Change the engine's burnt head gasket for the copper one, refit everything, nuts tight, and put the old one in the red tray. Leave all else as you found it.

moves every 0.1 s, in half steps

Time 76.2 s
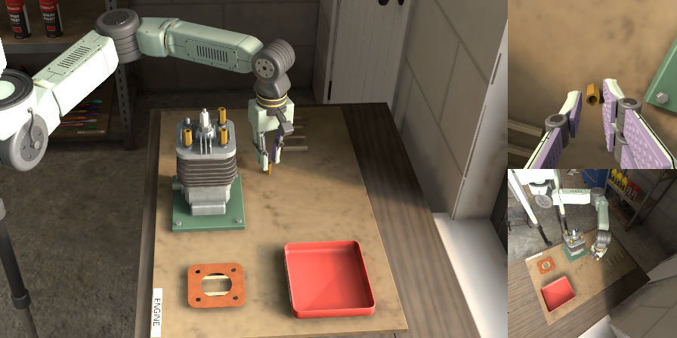C539 R513732544500600500408500461021e431680582

R500388500500560500500
R500376500500572500500e502424482
R498376496500574500500e502422478
R492378488500578500500
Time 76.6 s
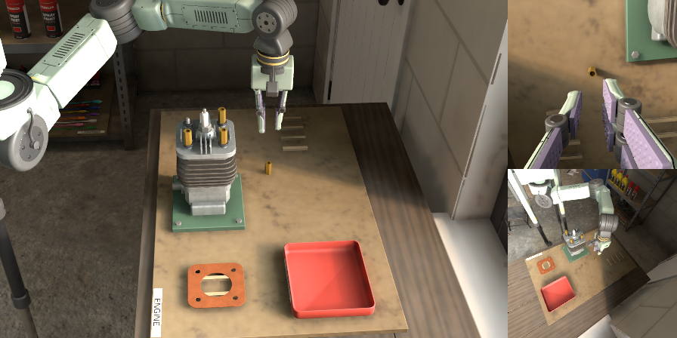C539 R512706544500600500401500510021e431665578

R482384474500586500500
R465400452500594500500e498454482
R451422433500596500500e490452484
R437456413500588500500e492472492
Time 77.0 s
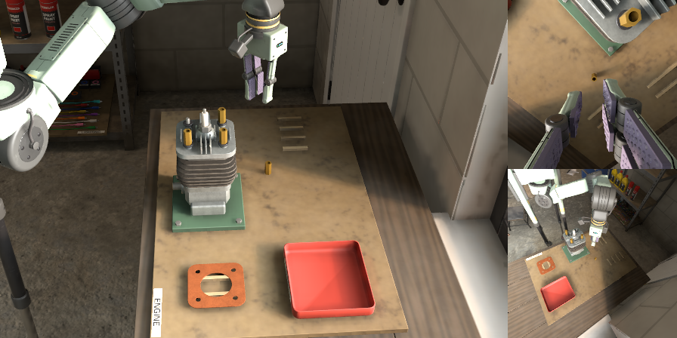C539 R505683534501600500431500572021e431655574

R431486403500580500500
R431502405500574502500
R439512417498564502500e514512498
R459526444498546502500e502504500
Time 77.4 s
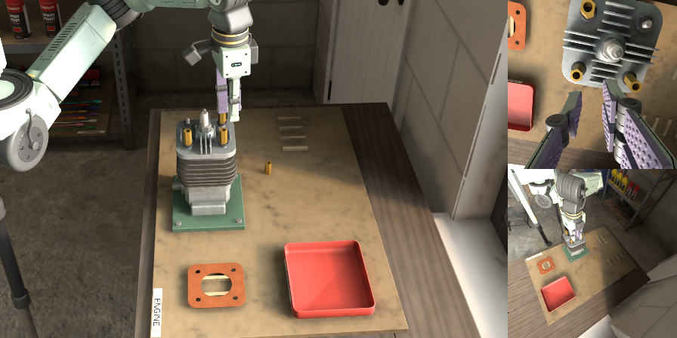C539 R491682514501600501479500598021e432655574

R480536472498528502500e492500504
R494538492498512502500e492506508
R498532498
R500518500
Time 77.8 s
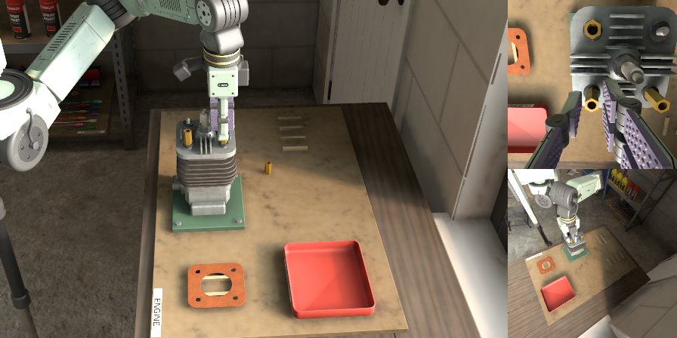C539 R488689510500600500493500600021e431656575

hold
hold
R500500500500500500479
hold
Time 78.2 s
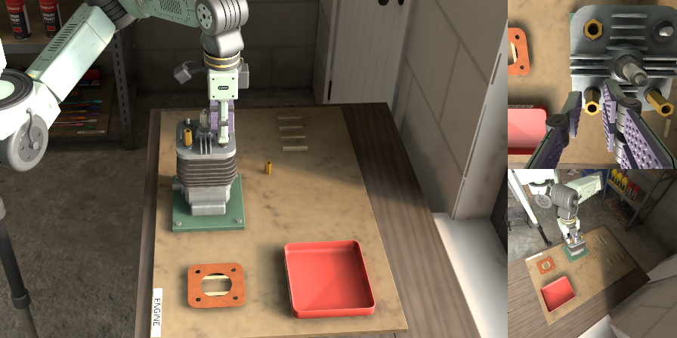C539 R488690510500600500492500600020e431656575

hold
hold
hold
hold
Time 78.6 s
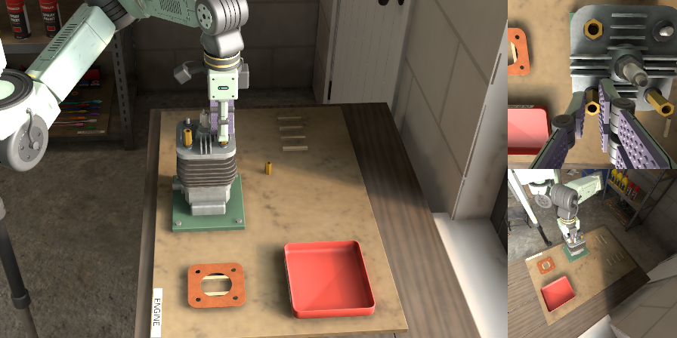C539 R488690510500600500492500600012e431656575

hold
R500500500500466500500
R500500500500420500500
R500500500500396500500
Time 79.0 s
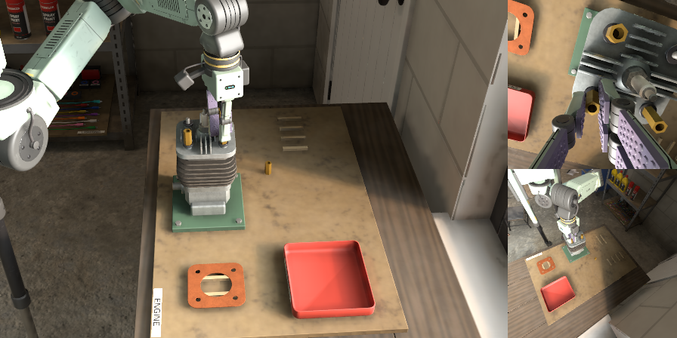C539 R488690510500600500465500594012e429653574

R500500500500390500500e482472494
R500500502502390500500e498496498
R500500502500388502500e500500500
R500500502500390502500e500498500
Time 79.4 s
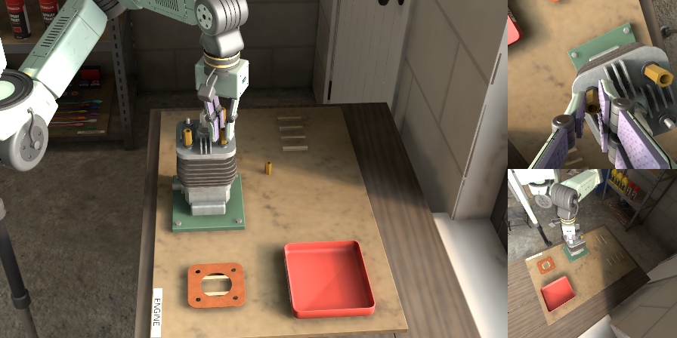C539 R489690510500600499404500526012e427649574

R500500502500388502500e504504500
R498500502502388502500e498496498
R498500502502390502500e496494498
R498500502500388502500e500502502
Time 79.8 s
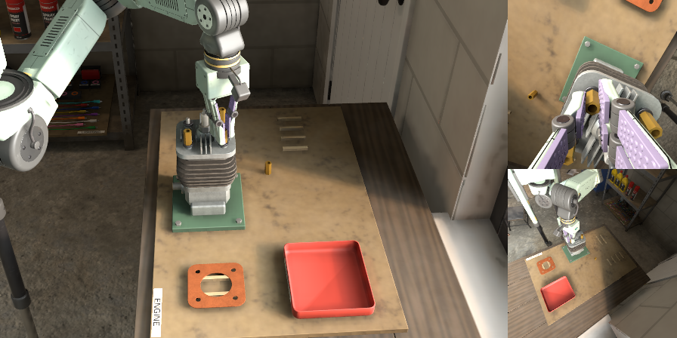C539 R489690510501600500411500454012e427649573

R496500502500388502500e500502502
R496500502500388502500e498498500
R496500502500390502500e502504500
R496500500500390502500e504506500
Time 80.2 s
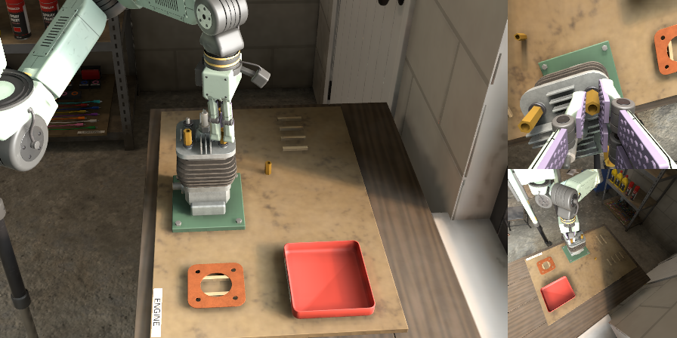C539 R489690510501600500476500403012e427649574

R496500500500390502500e500500500
R496500500500388504500e504502500
R496500500498390504500e498496500
R496500498498388502500e496494498
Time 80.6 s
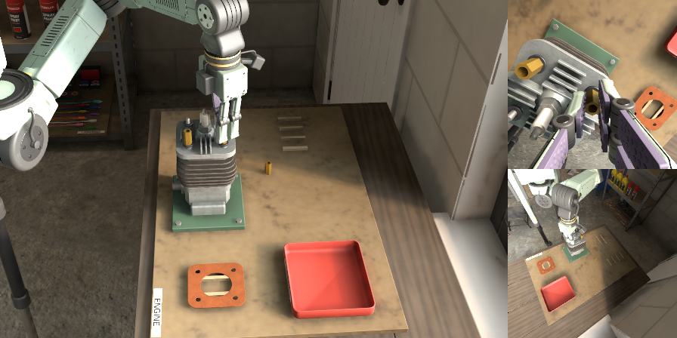C539 R489690511500600500557500418012e427649573

R496500498500388502500e502502500
R496500498500388502500e504504500
R496500498500388502500e498496500
R498498498500390502500e488480494
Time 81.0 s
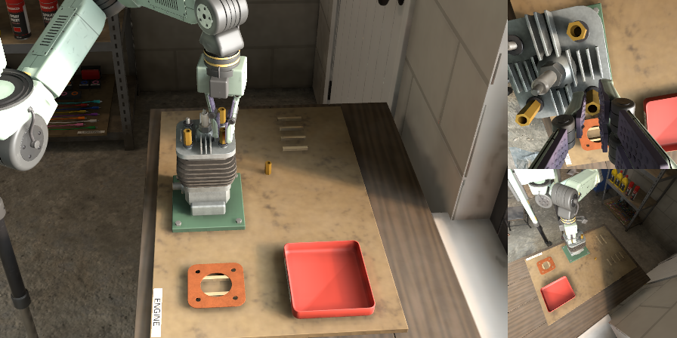C539 R489690511501600500600499499012e426648573

R498498498500390502500e492484494
R498500498500422500500
Re500498500
R500500498500494500500
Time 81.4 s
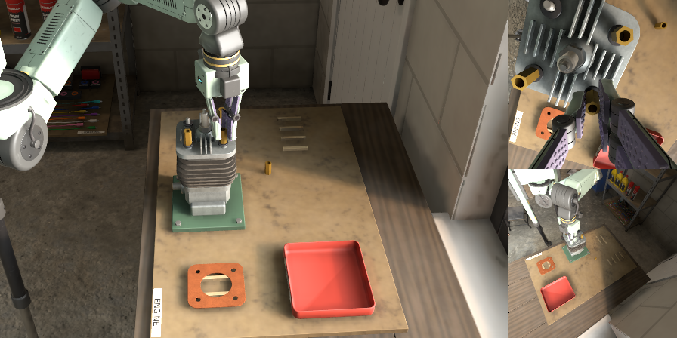C539 R489690511501600500590499543012e425646573

hold
R500500498498502500510
R500500498498504500507
R500500498500508500500
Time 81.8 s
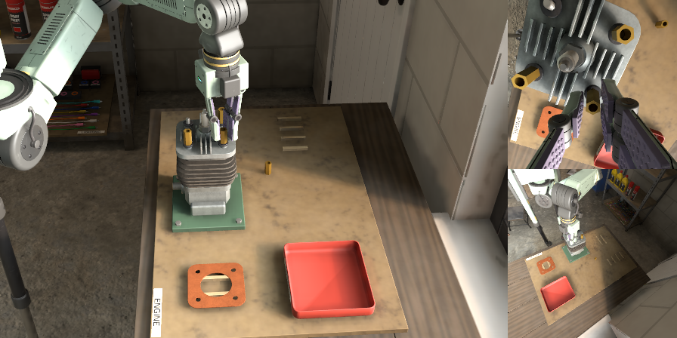C539 R489690510501600500591500542018e425646573

R500500500500542500500
R500500500500584500500
R500500500500606500500
R500500500500612500500e534554508
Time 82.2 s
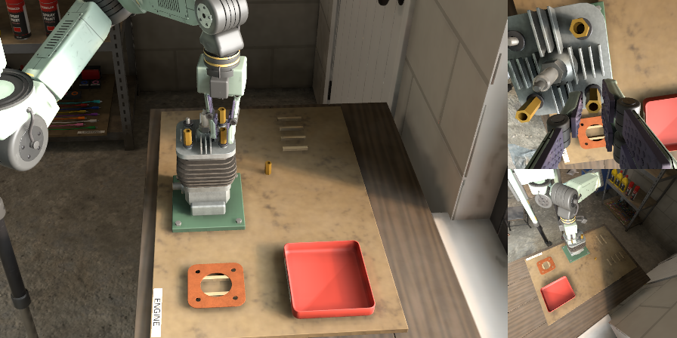C539 R488690510500600499598500479019e429653574

R500500500500614498500e520534504
R500500500500614498500e506510500
R498500500502612498500e502500498
R500500500502612500500e498492498
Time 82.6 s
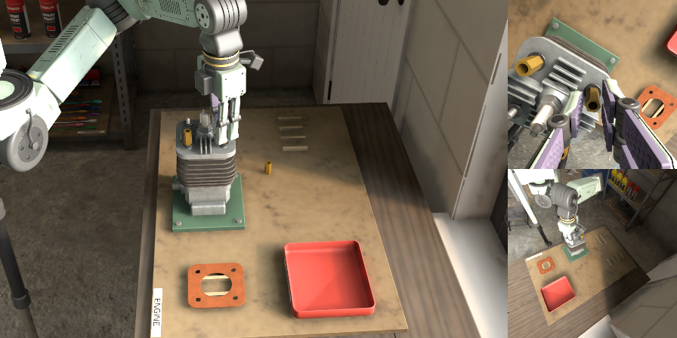C539 R488690510501600500547500412019e432658575

R500500500500614500500e502502500
R500500500500612500500e500504502
R500500500500614500500e496496500
R500500500500614500500e502502500
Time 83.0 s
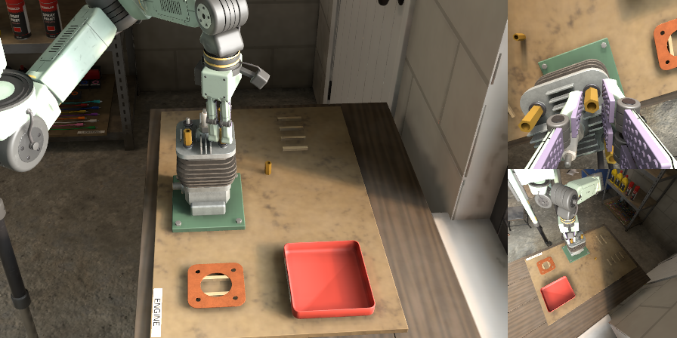C539 R488690510500600500463500407019e432657575

R500500500500612498500e500502502
R500500500500614498500e496496500
R500500502500614500500e498498500
R500500500500612500500e498498500
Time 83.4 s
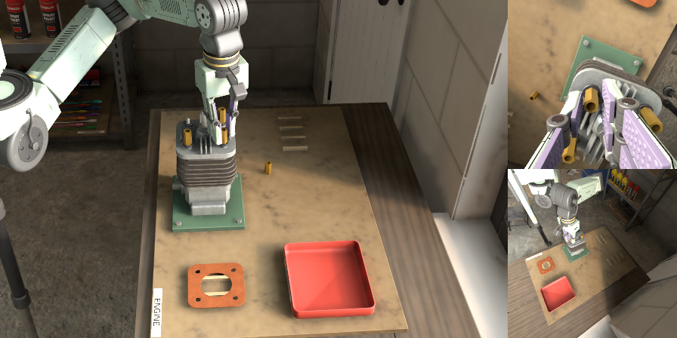C539 R488690510500600500405500468019e432657575

R500500500500612500500e500500500
R500500500500612500500e504506500
R500500500500614500500e500498500
R500500500500612500500e500502502
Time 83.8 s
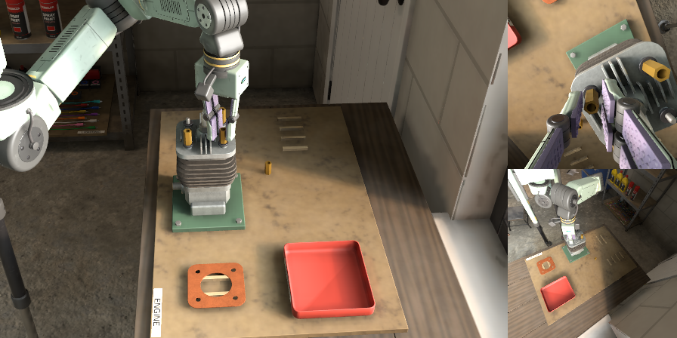C539 R488690510500600500414500551019e432657575

R500500500500614500500e502502500
R500500500500612500500e496496500
R500500500500614500500e502504500
R500500500500612498500e500504502
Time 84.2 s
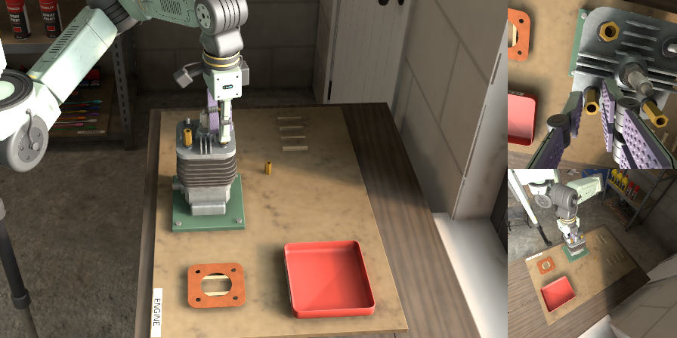C539 R488690510500600500472500596019e432658575

R502500500500580500500
R500500500500532500500e502502500
hold
hold
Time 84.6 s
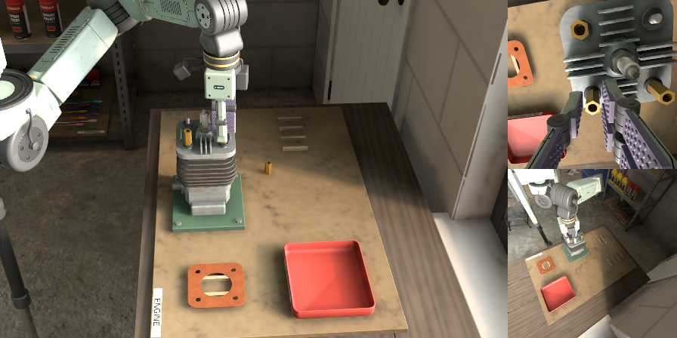C539 R488690510500600500509500600019e432658575

R500500500500496500481
R500500500500484500500
R500500500500446500500
R500500500500408502500
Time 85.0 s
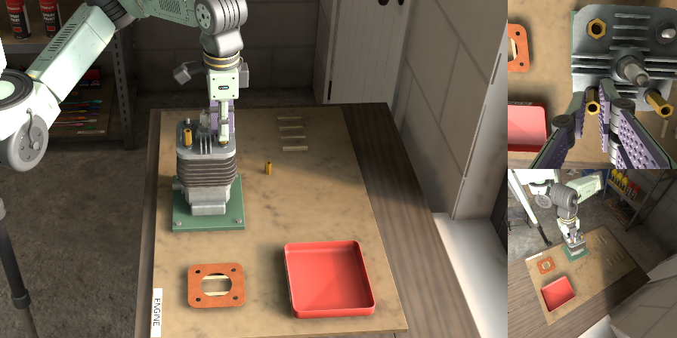C539 R489690510500600500480500598013e431656575

R500500500500390502500e468444490
R500500502500386500500e476464494
R500500502500388500500e494492498
R500500502500386502500e498496498
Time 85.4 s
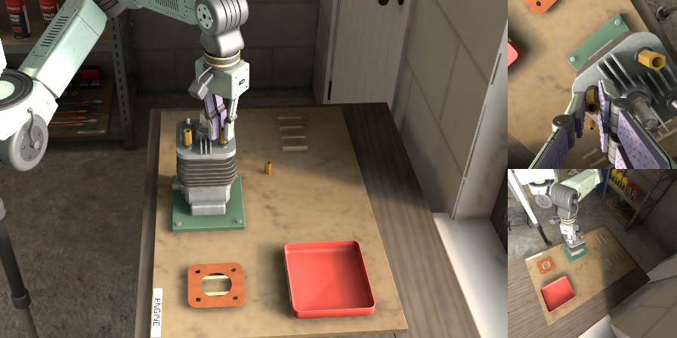C539 R489690510500600500412500548012e427649573

R498500502500388502500e500500500
R498500502502386502500e502504502
R498498502502384502500e500498500
R498498502500386502500e500498498
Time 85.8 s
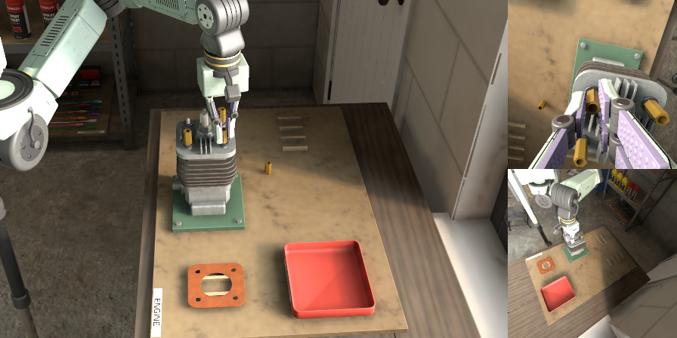C539 R489690510500600500407500464012e427649573

R498498502500388502500e502504500
R496498500500386502500e500500500
R496498500500386502500e498496500
R496498500500386502500e502502500
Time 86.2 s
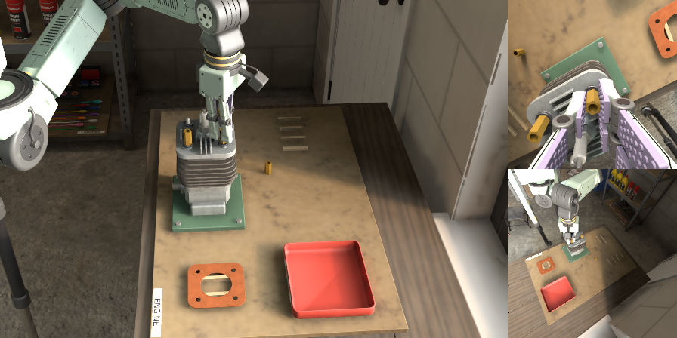C539 R489690510501600500467500406012e426648573

R496498500500386502500e504504500
R496498500500388502500e500498498
R496498500500386502500e502500498
R498498500500388502500e504504500
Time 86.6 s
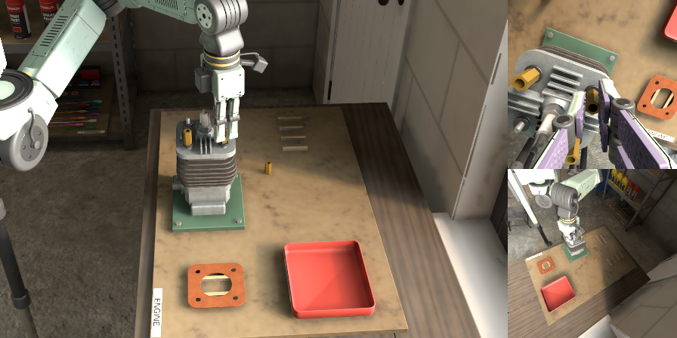C539 R489690510501600500540500408012e426649573

R498498498500386502500e502498498
R498498498500386502500e500498498
R498498498500384502500e502504502
R498498498500386502500e496490498
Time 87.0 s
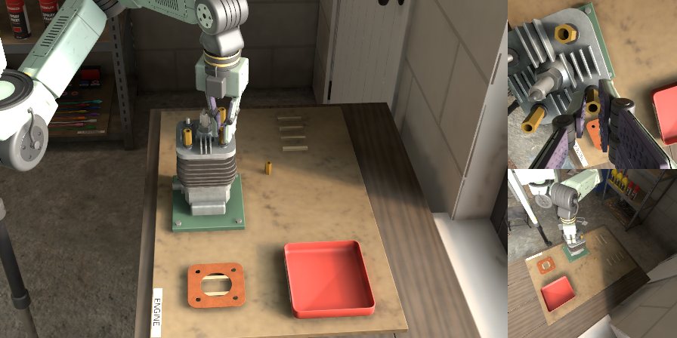C539 R489690510500600500599500483012e427649573

R498498498500388502500e492486496
R500498498500396500500e490486496
R500498500500436500500
R500498500500476500500
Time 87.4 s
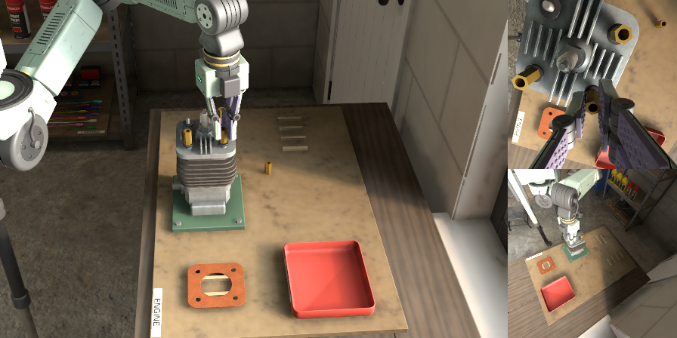C539 R489690510500600500591500542012e425645572

hold
hold
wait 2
R500498500500504500510
R500498500500516500507
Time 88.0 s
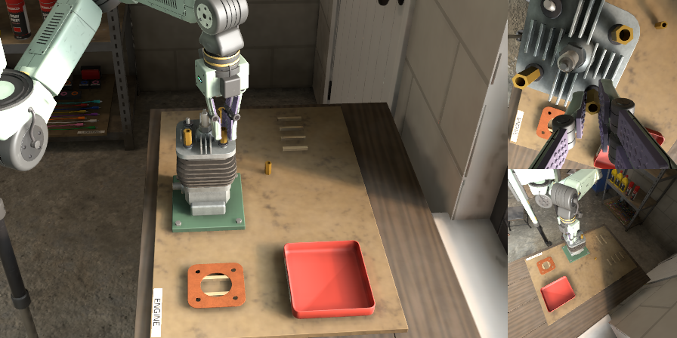C539 R489690510500600500591500542012e425645572

R500498500500554500500
R500502500500592500500
R500502500500608500500e534556512
R500502500500612500500
